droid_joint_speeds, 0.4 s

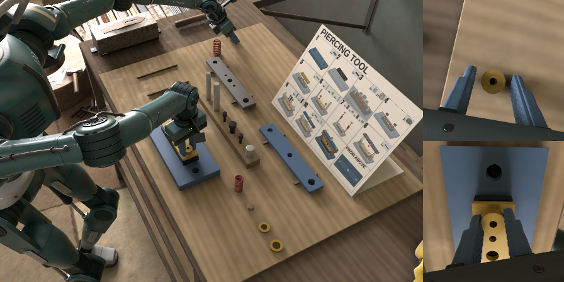R joints 106 1 -119 75 -66 68 111, 484 31 85, 0 0 -100, -71 -70 0, 25. L joints 85 55 -111 40 -81 43 18, 598 631 31, 43 25 -87, 51 -86 0, 42. Torso joints 428. Base. Camera 605 -768 1065, -4 65 -76, 100 6 -1

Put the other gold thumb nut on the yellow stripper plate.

[0.01, 0.00, 0.00, 0.02, -0.01, -0.02, 0.03, 0.63, -0.01, -0.01, 0.01, -0.02, 0.01, 0.00, -0.01, 0.98, 0.000, 0.000, 0.000, 0.000]
